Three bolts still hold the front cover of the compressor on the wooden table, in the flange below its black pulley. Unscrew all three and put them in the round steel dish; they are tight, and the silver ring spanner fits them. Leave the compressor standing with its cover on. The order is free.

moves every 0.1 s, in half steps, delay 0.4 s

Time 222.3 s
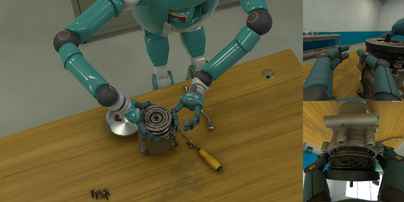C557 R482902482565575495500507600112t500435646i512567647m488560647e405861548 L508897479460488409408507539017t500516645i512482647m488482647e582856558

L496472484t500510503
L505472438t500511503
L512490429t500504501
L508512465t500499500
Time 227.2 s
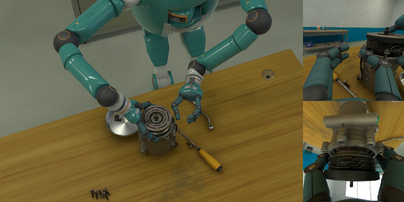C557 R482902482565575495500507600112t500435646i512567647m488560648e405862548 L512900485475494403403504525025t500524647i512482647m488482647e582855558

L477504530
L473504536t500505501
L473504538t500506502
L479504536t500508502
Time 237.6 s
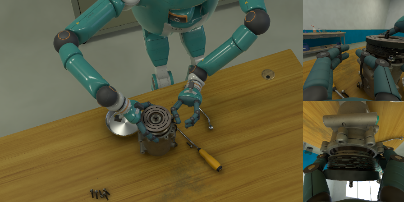C557 R482902482565575495500507600112t500434646i512566647m488559648e405861548 L509899483469491405405506530015t500514644i512482647m488482647e579855558

L503492444t500497500
L479496478t500496500
L476502505
L479502518t500499500
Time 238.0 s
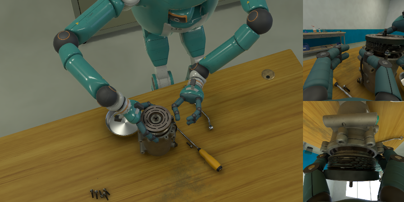C557 R482902482565575495500507600112t500434646i512566647m488559648e405862548 L512899484469491405405506530024t500523646i512482647m488482647e582854558

L477504530
L473504536t500504500e480496499
L473506538t500506501
L480506537t500508502
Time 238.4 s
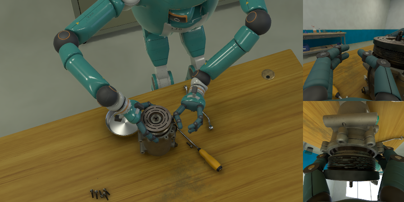C557 R482902482565576495501507600112t500434646i512566647m488559648e405861548 L511898476469491405405506530019t500518646i512482647m488482647e581855558

L500506530t500510503
L524502512t500511503
L536494470t500509502
L529490434t500501500
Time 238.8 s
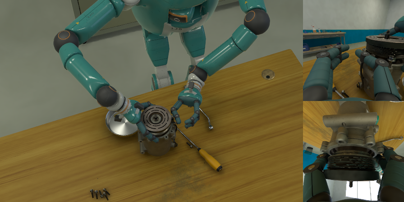C557 R482902482565576495500507600112t500434646i512566647m488559648e405861548 L508899483469491405405506530014t500512643i512482647m488482647e579854558

L503492444t500497499
L477498479t500496499
L476502505
L479502518t500499500
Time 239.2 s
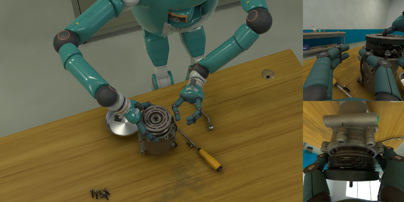C557 R482902482565575495500507600112t500434646i512566647m488559648e405861548 L512899483469491405405506530024t500523646i512482647m488482647e582854558

L477504530
L473506538t500504501
L473506538t500506501
L479504536t500508502
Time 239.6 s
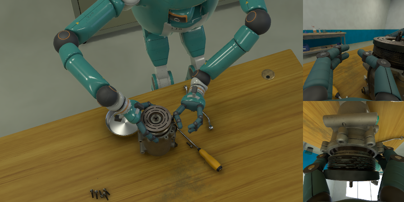C557 R482902482565576494501507600112t500434646i512566647m488559648e405861548 L511898476469491405405506530019t500518645i512482647m488482647e580855558

L500504530t500510502
L525500514t500511503e516486503
L534494470t500509502
L527490435t500501500
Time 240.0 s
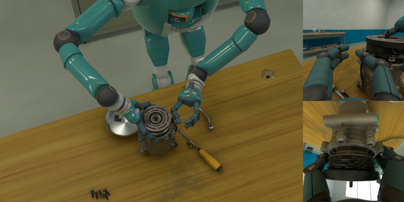C557 R482902482565576495500507600112t500434646i512566647m488559648e405861548 L509899482469491405405506530014t500513644i512482647m488482647e580855558

L503492444t500497499
L479498478t500496499
L476500505
L477502519t500499500
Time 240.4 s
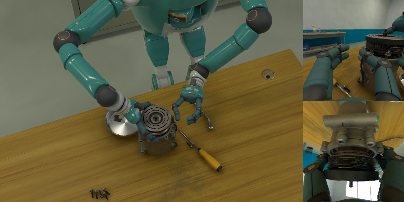C557 R482902482565575495500507600112t500434646i512566647m488559648e405862548 L512899483469491405405506530024t500523646i512482647m488482647e582853558

L477504530
L473506538t500504501
L475506537t500507502
L479506536t500509502
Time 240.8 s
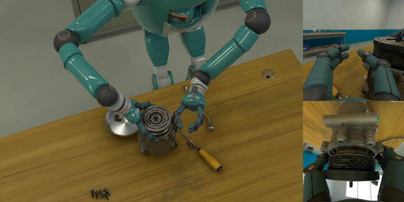C557 R482902482565576495501507600112t500434646i512566647m488559648e405861548 L511898476469491405405506530019t500517645i512482647m488482647e580854558

L500506530t500510502
L521504522t500511503
L524502512t500509502
Lt500501500
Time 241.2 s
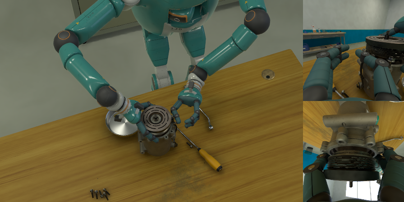C557 R482902482565576495500507600112t500434646i512566647m488559648e405861548 L509898483469491405405506530014t500513644i512482647m488482647e579854558

Lt500496499
hold
hold
hold
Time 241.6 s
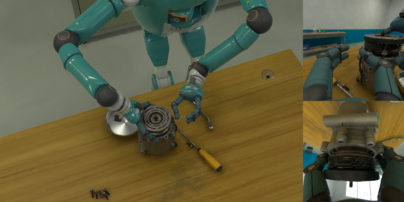C557 R482902482565575495500507600112t500434646i512566647m488559648e405861548 L511899487469491405405506530024t500523647i512482647m488482647e582854558

L502498499
hold
hold
hold
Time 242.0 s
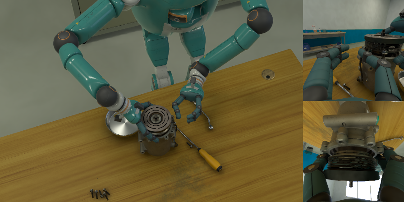C557 R482902482566575495501507600112t500434646i512566647m488559648e405861548 L511899487470491405405506530021t500520646i512482647m488482647e582854558

L513492459492500496500
L521484424486500497500
L504488441490500497500
L479496478
L474500505e478500498
L480504520e485496499
L478506527500500500500
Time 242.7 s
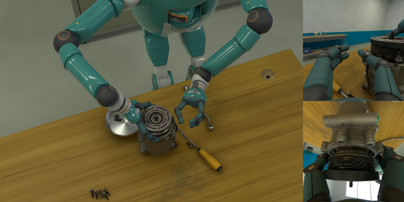C557 R482902482566575495501507600112t500434646i512566647m488559648e405861548 L513897479470487406405509529021t500520646i512482647m488482647e582855558

L476508534t500504501
L475510537t500506501
L481510535
L502508529t500509502
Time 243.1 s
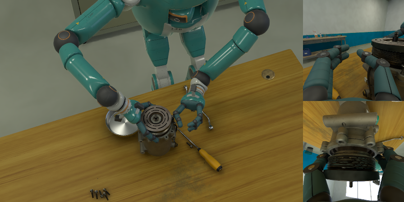C557 R482902482565575495501507600112t500434646i512566647m488559648e405862548 L511897478469486406405510530017t500516645i512482647m488482647e579855557

L525504514t500510503
L536494470t500507502
L529486434t500499500
L501490444t500497499
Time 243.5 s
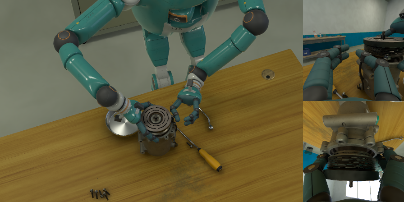C557 R482902482565575495500507600112t500434646i512566647m488559648e405861548 L508898484469486406405510530015t500514644i512482647m488482647e578855557

L479496478t500496499
L476502505
L479504518
L479506529
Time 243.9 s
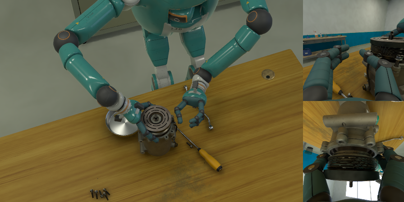C557 R482902482565575495500507600112t500434646i512566647m488559648e405861548 L513897479469486406405510530024t500523647i512482647m488482647e582855558

L477508536
L477506536t500506501e482500498
L481506535
L502504529t500509502
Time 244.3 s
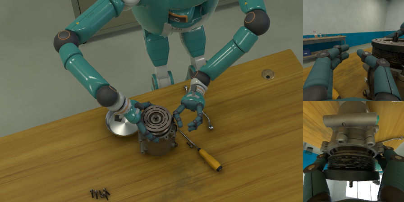C557 R482902482565576495501507600112t500434646i512566647m488559648e405861548 L511897477469486406405510530017t500516645i512482647m488482647e579856557

Rt500531502i500485503 L525500514t500509502
L534492470
L529484434t500499500
L503488444t500497500
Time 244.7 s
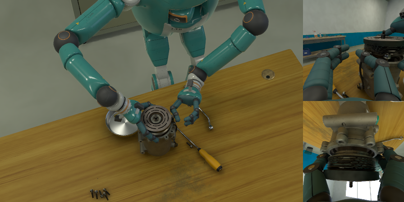C557 R482902482565575495500507600112t500434646i512566647m488559648e405862548 L508898484469486406405510530015t500514644i512482647m488482647e578855557

L479496478
L474502505
L480504520
L479506529t500502500
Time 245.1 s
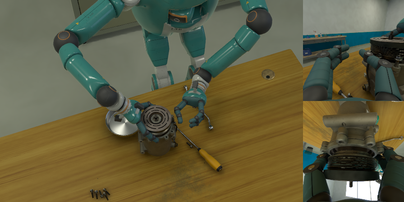C557 R482902482566575495500507600112t500434646i512566647m488559648e405862548 L513897479469486406405510530023t500522646i512482647m488482647e582854558

L476508534t500504500
L477508536
L482508537t500508502
L502506529t500509502e498492501
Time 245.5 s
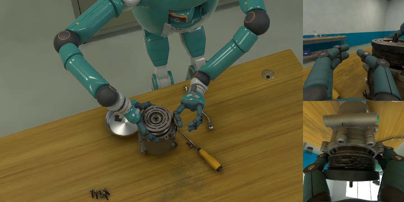C557 R482902482565575495501507600112t500434646i512566647m488559648e405862548 L511896477469486406405510530017t500516645i512482647m488482647e579855557

L525502514t500510503e516490503
L534492470e520492503
L529486434t500499500e509498501
L501488444
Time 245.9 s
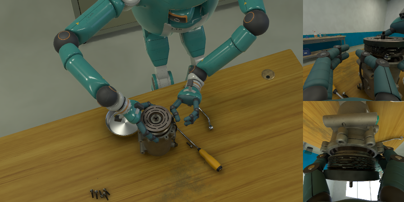C557 R482902482565575495500507600112t500434646i512566647m488559648e405862548 L508898484469486406405510530015t500514644i512482647m488482647e579855557

L479496478t500496499
L477502506
L482504520
L479506529
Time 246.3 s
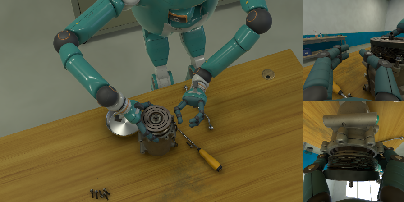C557 R482902482565575495501507600112t500434646i512566647m488559648e405861548 L513896479469486406405510530024t500523647i512482647m488482647e581854558

L477506536
L475508537t500505501
L481508535t500507502
L502506529t500509502
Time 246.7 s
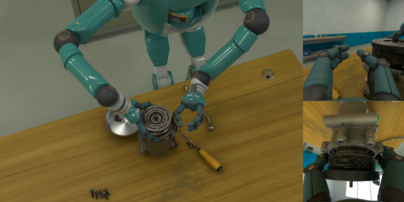C557 R482902482565575495500507600112t500434646i512566647m488559648e405862548 L511896477469486406405510530017t500516645i512482647m488482647e579855557

L523502521t500509502
L523500511t500506501
L512500504t500499500
hold
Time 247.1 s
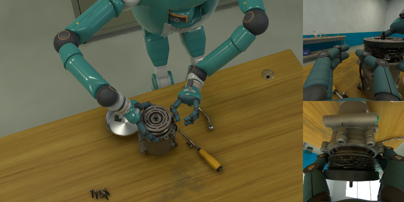C557 R482902482565575495500507600112t500434646i512566647m488559648e405862548 L508897484469486406405510530015t500514644i512482647m488482647e578855557

hold
L513492461500498500500
L520486428t500499500
L503488444e487498499
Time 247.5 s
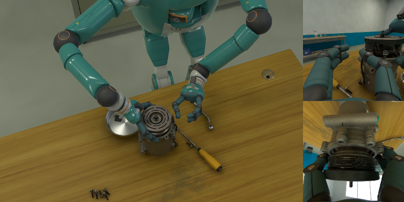C557 R482902482566575495500507600112t500434646i512566647m488559648e405862548 L511898487469486406405510530023t500522646i512482647m488482647e581854558

L477496479
L474500505
L484504519
L480506527
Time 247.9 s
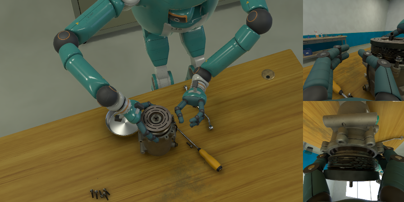C557 R482902482566575495501507600112t500434646i512566647m488559648e405862548 L514896479470486406405510529021t500520646i512482647m488482647e582854558

L476508534t500504501
L476508539
L481508535t500507501
L502506529t500509502
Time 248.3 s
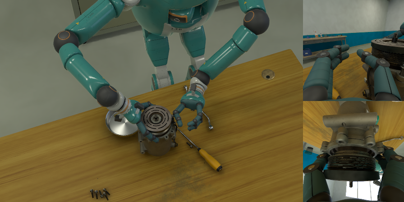C557 R482902482565575495501507600112t500434646i512566647m488559648e405862548 L511896478470486406405510529017t500516645i512482647m488482647e579854557

L525502514
L534492470
L529484434t500499500
L503488445t500497499
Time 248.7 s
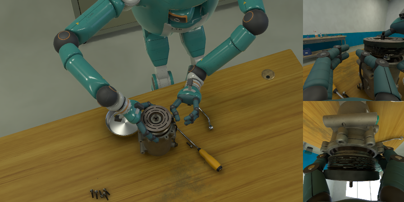C557 R482902482565575495500507600112t500434646i512566647m488559648e405862548 L508897485470486406405510529016t500514644i512482647m488482647e578855557

L479496478
L476502505e473502497
L482504520
L479506529
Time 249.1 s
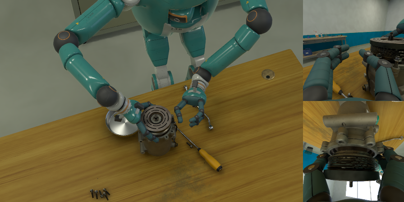C557 R482902482566575495500507600112t500434646i512566647m488559648e405862548 L513896479470486406405510529023t500522646i512482647m488482647e582854558

L476508534t500504501
L477510536
L481510535t500507502
L502506529t500508502
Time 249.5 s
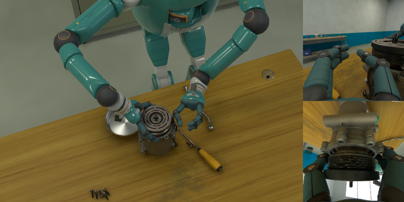C557 R482902482565575495500507600112t500434646i512566647m488559648e405862548 L511896478470486406405510529017t500516645i512482647m488482647e578854558

L523502521t500509503
L524500512t500506502
Lt500499500
Lt500497499
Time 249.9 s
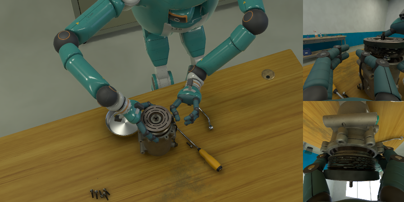C557 R482902482565575495500507600112t500434646i512566647m488559648e405862548 L508897485470486406405510529016t500515644i512482647m488482647e578854557

hold
L504500494
L513494459
L518486427
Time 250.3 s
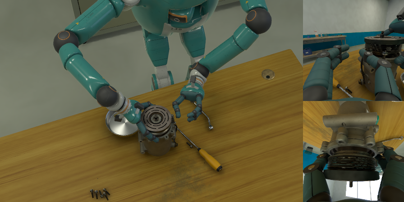C557 R482902482566575495500507600112t500434646i512566647m488559648e405862548 L511897488470486406405510529023t500522647i512482647m488482647e581853558

L500488442
L479496478
L477502506
L482504520
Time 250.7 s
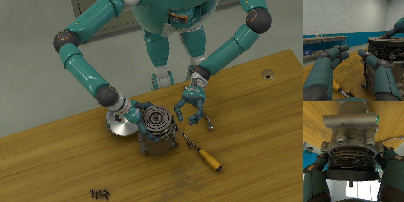C557 R482902482566575495501507600112t500434646i512566647m488559648e405862548 L513897481470486406405510529021t500520646i512482647m488482647e581854558

L479506529
L476508534
L477506536t500505501
L481506535t500507501e485498499
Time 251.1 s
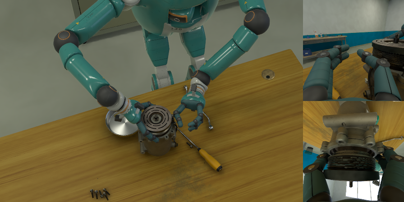C557 R482902482565575495501507600112t500434646i512566647m488559648e405862548 L511896477470486406405510529018t500517645i512482647m488482647e579855558

L502504529
L523502521t500509502
L525502510t500505502
L512500504t500500501
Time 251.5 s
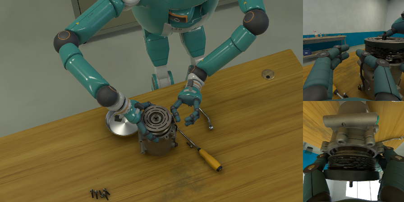C557 R482902482565575495500507600112t500434646i512566647m488559648e405862548 L509897484470486406405510529015t500514644i512482647m488482647e578855557

Lt500497500
Lt500497499
hold
L502500499501500502500
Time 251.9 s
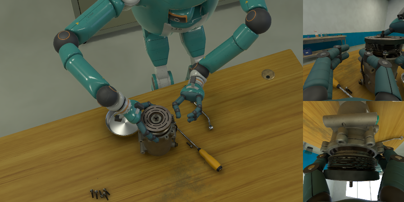C557 R482902482566575495500507600111t500434646i512566647m488559648e405862548 L512898487470486406405510529024t500523646i512482647m488482647e581853558

L504500494504496505500
L510498488509492512500e498494501
L515498484515490518500e498490501
L518500480520486525500e498490501
L523502476524482531500e498490501
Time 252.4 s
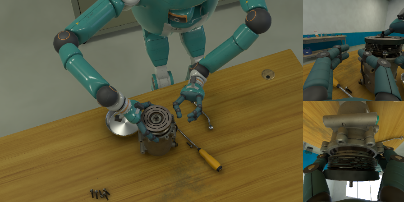C557 R482902482566575495501507600112t500434646i512566647m488559648e405862548 L512898487470486406405509529020t500519645i512482647m488482647e581854558

L525504476527480537500e498490501
L528504477529476545500e501486502
L527506481533474549500e501484502
L523508487535472555500e499480503
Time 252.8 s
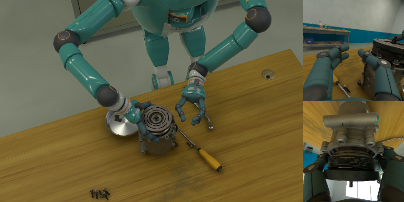C557 R482902482566575495501507600112t500434646i512566647m488559648e405862548 L516898483481494402402491520020t500519645i512482647m488482647e580852558

L519512495536468561500e499482503
L511512502537466565500e499482503
L503512509538464567500e501482504
L494510517538464569500e497480503
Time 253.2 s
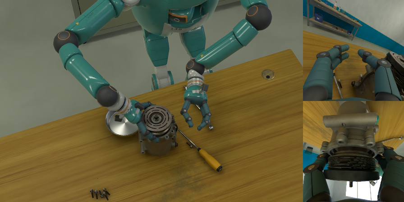C557 R482902482566575495501507600112t500434646i512566647m488559648e405862548 L522900478497514401410456496020t500519645i512482647m488482647e580849558

L484508527538462569500e497480503
L476504532538462567500e497480503
L467500538538462567500e501484502
Rm500479501 L461490538536464563500e501482504
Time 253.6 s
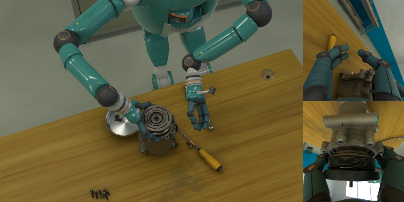C557 R482902482566575495500507600112t500434646i512566647m488559648e405862548 L524903479508542410447425460020t500519645i512482647m488482647e580845559

Re500494500 L456488542537466559500e500482504
L454482543535468555500e497484503
L455480540533470549500e501488504
L458474535529474543500e501488504
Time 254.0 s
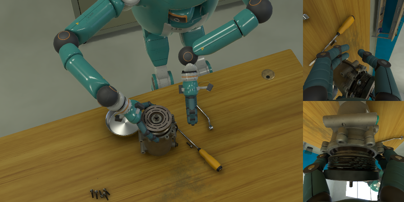C557 R482902482566575495500507600112t500434646i512566647m488559648e405862548 L518904487503568427503427432020t500519645i512482647m488482647e580841560

L462476531526480535500e501488504
L469478526521484528500e503492503
L475482520517486522500e499492503
L484490514511492513500
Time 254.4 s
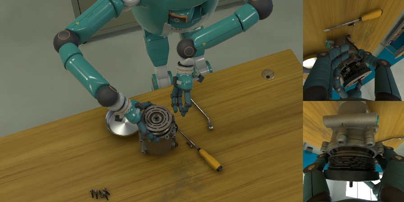C557 R482902482566575495500507600112t500434646i512566647m488559648e405861548 L507901496488583445545456423020t500519645i512482647m488482647e580838561

L492492507505496507500
L499498503
hold
hold
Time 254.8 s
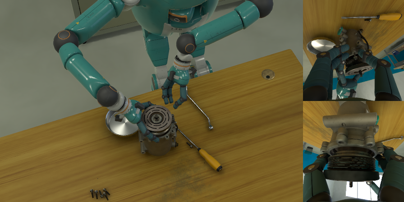C557 R482902482566575495500507600112t500434646i512566647m488559648e405861548 L501897501477587456561477424020t500519645i512482647m488482647e580836561

L497502493t500498499i500502499m500502499
L494504483t500495498i500505498m500505498
L490506480t500498499i500502499m500503499
L490504480500502500500t500494499i500504499m500505499
L490502480t500491497i500507498m500507498
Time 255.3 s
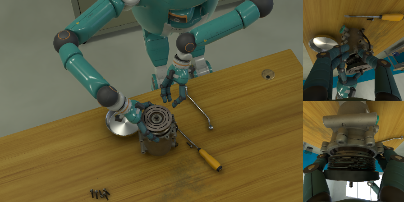C557 R482902482566575495500506600112t500434646i512566647m488559648e405861548 L500896502476587456562479425020t500519645i512482647m488482647e580835561

L491504482t500491497m500507498
L496502489t500505502i500497501m500496501
Lt500509503m500493502
Lt500510504m500493502
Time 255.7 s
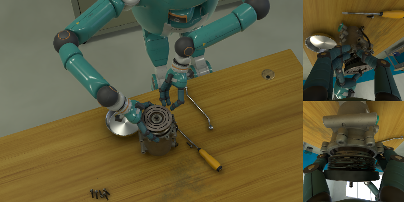C557 R482902482566575495500506600112t500434646i512566647m488559648e405861548 L498897498476587457562480424013t500516644i512485645m488485646e577838560

Lt500505502i500497501m500497501
Lt500497501i500502501m500503501
L500500500t500494500i500503501m500505500
L499500498t500493499i500504500m500505500
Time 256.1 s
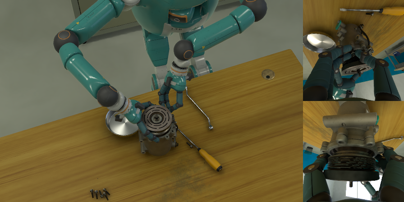C557 R482902482566575495500506600112t500434646i512566647m488560648e405861548 L498897495476587457562480424011t500515644i512487645m488486646e575839560

Lt500493499i500505500m500506500
Lt500499500i500505500m500505500
Li500505500m500501500
Li500505500
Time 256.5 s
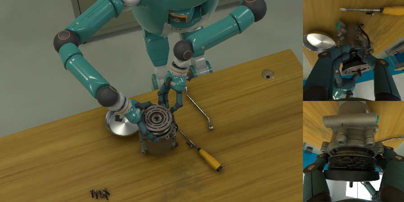C557 R482902482566575495500506600112t500434646i512566647m488560648e405861548 L497897495475587457562479424013t500516646i512486647m488485647e575839560

Lt500497499i500501500m500503499
Lt500494498i500502499m500505498
Lt500491496i500503497m500508497
Lt500489496i500505498m500509497
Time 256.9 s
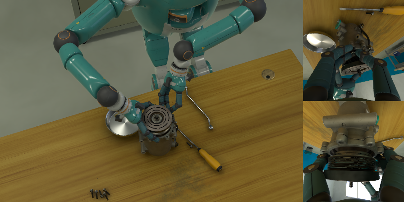C557 R482902482566575495500506600112t500434646i512566647m488559648e405861548 L497897495475587457562479424007t500514646i512491647m488489647e574839560

Lt500490496i500504498
Rt500532502 L499492503
L499486503
L498480501t500492497m500510496
